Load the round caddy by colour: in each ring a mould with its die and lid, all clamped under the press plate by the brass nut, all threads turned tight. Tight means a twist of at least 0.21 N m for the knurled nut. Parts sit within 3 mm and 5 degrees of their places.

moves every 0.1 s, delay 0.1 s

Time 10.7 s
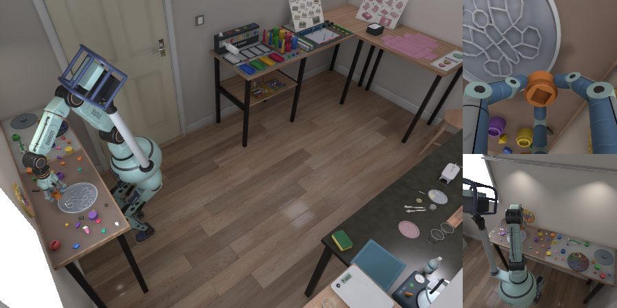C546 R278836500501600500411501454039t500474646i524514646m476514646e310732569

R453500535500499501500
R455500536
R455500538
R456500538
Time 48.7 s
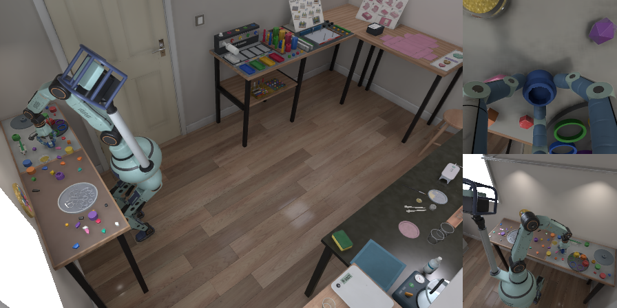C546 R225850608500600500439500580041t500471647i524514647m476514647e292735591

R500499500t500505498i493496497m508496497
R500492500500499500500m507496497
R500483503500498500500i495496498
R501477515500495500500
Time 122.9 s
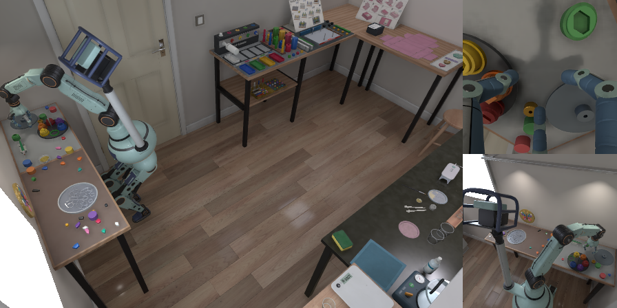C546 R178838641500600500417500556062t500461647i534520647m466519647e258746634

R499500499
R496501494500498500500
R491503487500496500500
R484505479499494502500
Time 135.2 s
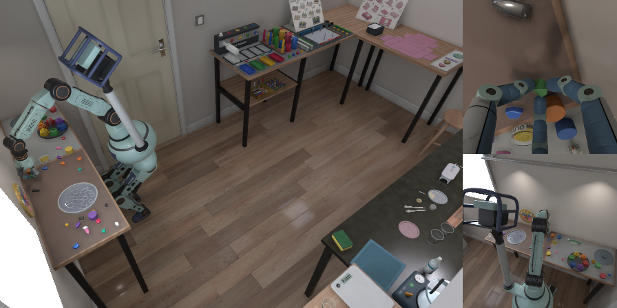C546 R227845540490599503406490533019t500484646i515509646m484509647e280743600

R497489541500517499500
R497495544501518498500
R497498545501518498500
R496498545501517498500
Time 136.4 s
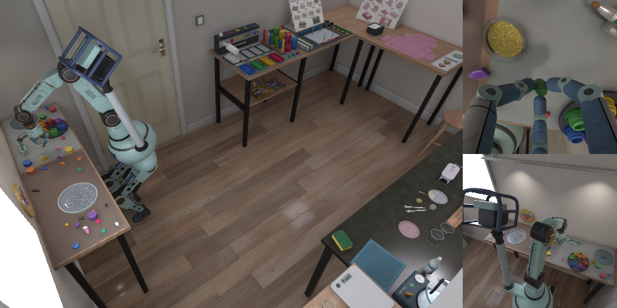C546 R224837596500600509457492590019t500484646i515509646m484509647e290730624

R497498546501518501500
R497498546501517502500
R497499544501517502500
R497499540501516502500
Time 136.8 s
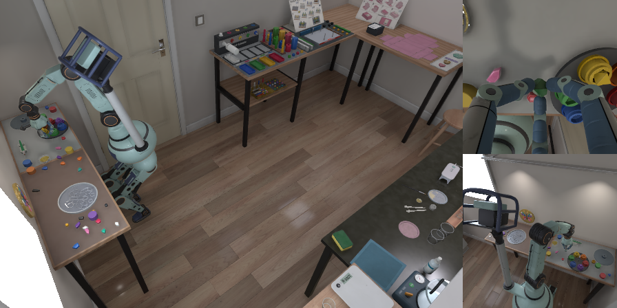C546 R223837616501600510482491598019t500484646i515509646m484509647e294729628

R497499533501513501500
R498500523501509501500
R499502515501506501500
R500502508
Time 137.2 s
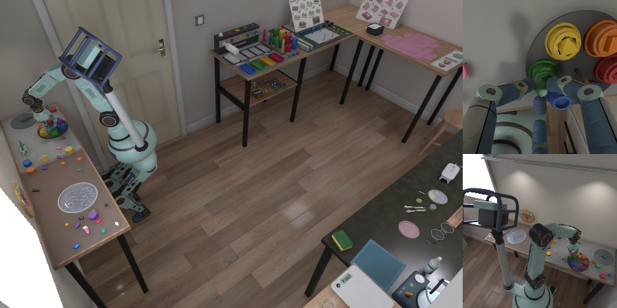C546 R221836631501600510502490600019t500484646i515509646m484509647e295728629

R500502504501501500500
hold
hold
R500500499500500500500i497497499m504498498
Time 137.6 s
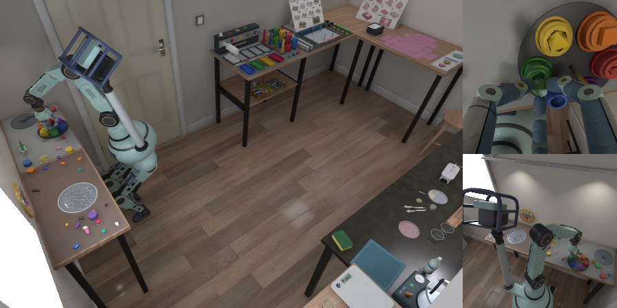C546 R221837633501599511505489599019t500484646i515509646m484509647e294729629

hold
hold
hold
R499502501500502500500
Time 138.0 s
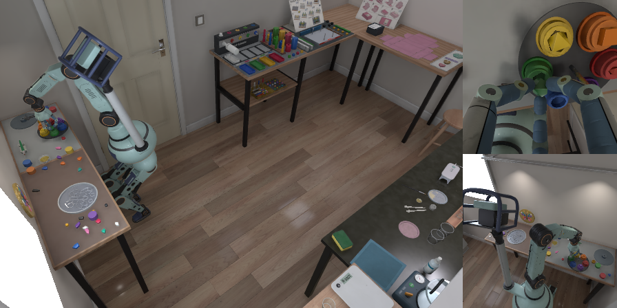C546 R221837633501599511506489599019t500484646i516509647m485509646e294729629

R499504501500504500500
R500506500
R501507500
R500505500
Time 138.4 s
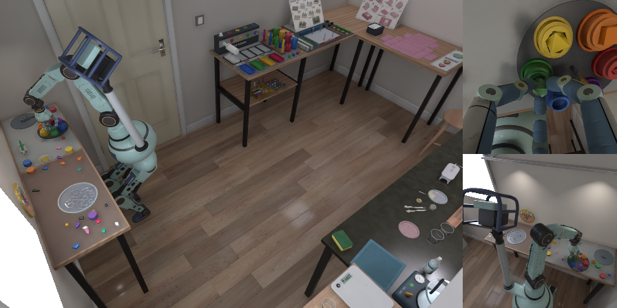C546 R221839633501599510509489599019t500484646i516509647m485509646e293729629

R499503500
hold
R500502500
hold
hold
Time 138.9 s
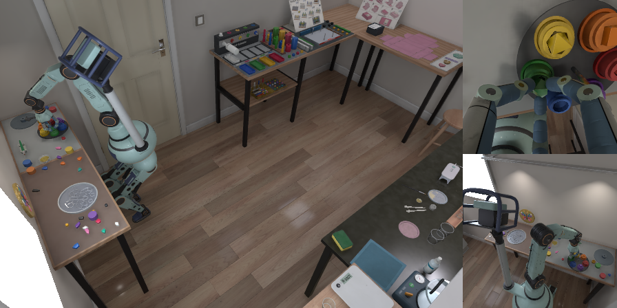C546 R221840633501599511509489599018t500484646i516509647m485510646e292729629

R500503500t500501499i498499499m501498499
Rt500499500i499500500m500499500
Rt500498500i502501500m498501500
R500500500t500496500i504502500m496502500
R500493500t500489500i509505500m491505500
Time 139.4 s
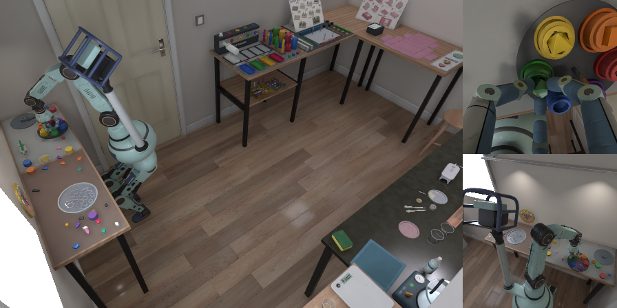C546 R221840633501599511509489599021t500483646i516510647m484510646e292729629

R501487499499500500500m491505500
R508488495497500501500i505503500m495502501
R514493491494500501500
R514498491493500500500
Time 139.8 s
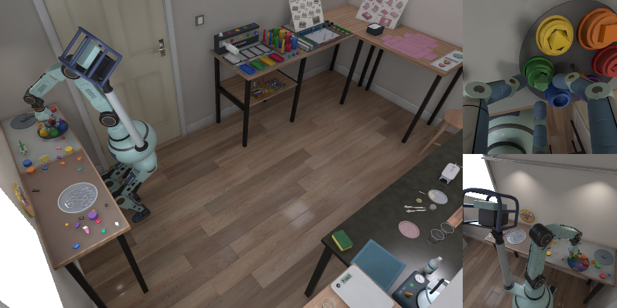C546 R223837632501600508509491599040t500473646i524514647m476515646e296728629

R510502494494500500500
R505505498496500500500
R502508500
R499509500
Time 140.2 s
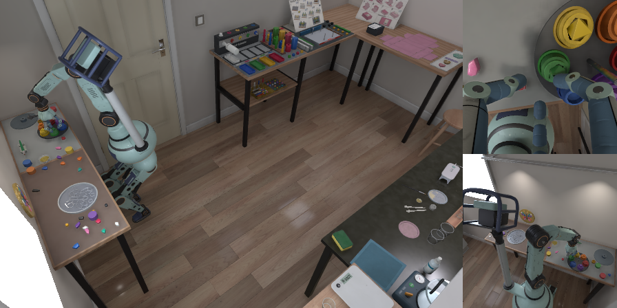C546 R227837629500600500509500600040t500472646i524514647m476514647e300727630

R498510501
R498508501
R499507501i505503503
Ri507503504
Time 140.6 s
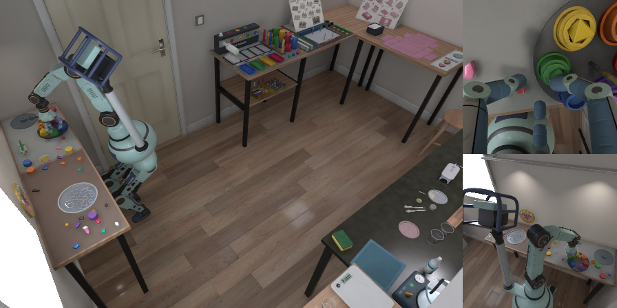C546 R227839629500600500509500600036t500472646i519512644m476514647e298728630

Ri509504505
Ri510505505
Ri511505506
Ri512506506
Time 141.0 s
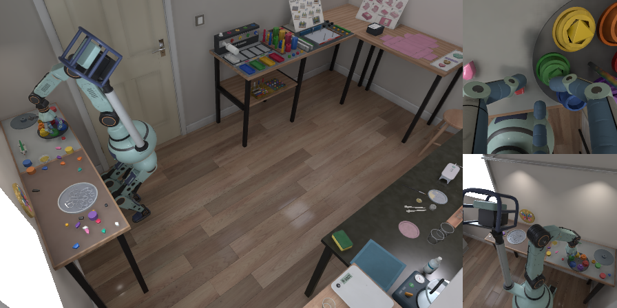C546 R226839629499600500509500600036t500472646i520512644m476514647e298728630

hold
R501507500i511505505
R500508500i511506505
R500509501i512506505
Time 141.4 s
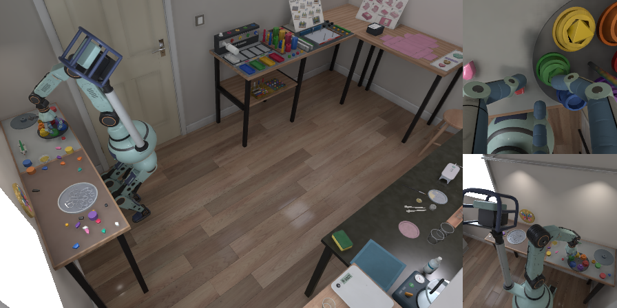C546 R226839629499600500509500600038t500472646i522513645m476514647e298727630

R499510501i513506505
hold
Ri515507506
Ri516508506
hold
Ri517509507
R501504500i518509507
R501495500i519510507
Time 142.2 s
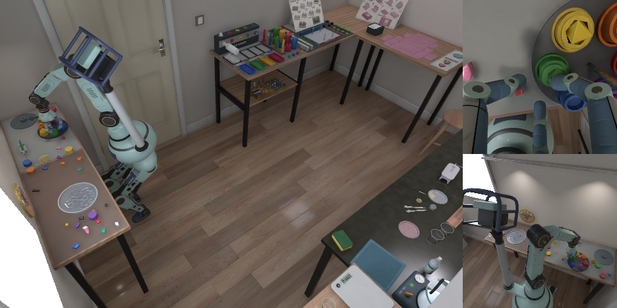C546 R226840630498600501509500600037t500472646i521512645m476514647e298728630

R498483503
R495468507499501499500
R490462516500502500500i492496497
R482468529502503501500i487493496
